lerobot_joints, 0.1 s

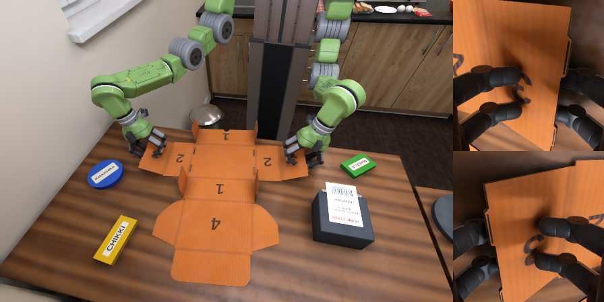R joints 17 19 49 32 148 132 11, 584 -282 16, -1 30 -96, -28 92 29, 19, tips 18 -19 131, 18 16 130, -18 13 131, -18 -21 130. L joints 9 -18 47 89 141 144 47, 462 185 15, 14 -26 -96, -25 93 -29, 19, tips 18 21 131, 18 -14 130, -18 -13 131, -18 22 131. Torso joints 688. Base. Camera 945 148 597, -59 -26 -76, -35 93 -4
{"right_j1.pos": 17.4, "right_j2.pos": 18.6, "right_j3.pos": 48.5, "right_j4.pos": 32.3, "right_j5.pos": 148.2, "right_j6.pos": 132.3, "right_j7.pos": 11.1, "right_grip.pos": 15, "right_thumb_x.pos": 18.5, "right_thumb_y.pos": -19.2, "right_thumb_z.pos": 131.0, "right_index_x.pos": 18.4, "right_index_y.pos": 16.2, "right_index_z.pos": 130.4, "right_middle_x.pos": -18.4, "right_middle_y.pos": 12.8, "right_middle_z.pos": 130.7, "right_ring_x.pos": -18.4, "right_ring_y.pos": -20.9, "right_ring_z.pos": 130.5, "left_j1.pos": 8.7, "left_j2.pos": -17.8, "left_j3.pos": 47.0, "left_j4.pos": 88.7, "left_j5.pos": 140.5, "left_j6.pos": 143.7, "left_j7.pos": 47.3, "left_grip.pos": 15, "left_thumb_x.pos": 18.5, "left_thumb_y.pos": 21.0, "left_thumb_z.pos": 130.5, "left_index_x.pos": 18.4, "left_index_y.pos": -14.3, "left_index_z.pos": 130.0, "left_middle_x.pos": -18.4, "left_middle_y.pos": -13.3, "left_middle_z.pos": 130.6, "left_ring_x.pos": -18.4, "left_ring_y.pos": 21.5, "left_ring_z.pos": 130.8, "t1.pos": 688.5, "forward.pos": 0.0, "left.pos": 0.0, "turn_left.pos": 0.0}

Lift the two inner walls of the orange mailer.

{"right_j1.pos": 17.6, "right_j2.pos": 18.7, "right_j3.pos": 49.4, "right_j4.pos": 31.8, "right_j5.pos": 148.1, "right_j6.pos": 134.1, "right_j7.pos": 10.1, "right_grip.pos": 17, "right_thumb_x.pos": 18.5, "right_thumb_y.pos": -20.1, "right_thumb_z.pos": 131.1, "right_index_x.pos": 18.4, "right_index_y.pos": 17.6, "right_index_z.pos": 130.8, "right_middle_x.pos": -18.4, "right_middle_y.pos": 7.8, "right_middle_z.pos": 130.7, "right_ring_x.pos": -18.4, "right_ring_y.pos": -20.7, "right_ring_z.pos": 130.1, "left_j1.pos": 8.9, "left_j2.pos": -17.9, "left_j3.pos": 47.9, "left_j4.pos": 88.8, "left_j5.pos": 140.6, "left_j6.pos": 145.0, "left_j7.pos": 46.7, "left_grip.pos": 18, "left_thumb_x.pos": 18.5, "left_thumb_y.pos": 21.1, "left_thumb_z.pos": 130.3, "left_index_x.pos": 18.4, "left_index_y.pos": -17.2, "left_index_z.pos": 130.2, "left_middle_x.pos": -18.4, "left_middle_y.pos": -8.3, "left_middle_z.pos": 130.6, "left_ring_x.pos": -18.4, "left_ring_y.pos": 20.5, "left_ring_z.pos": 129.9, "t1.pos": 688.5, "forward.pos": 0.1, "left.pos": 0.0, "turn_left.pos": 0.0}
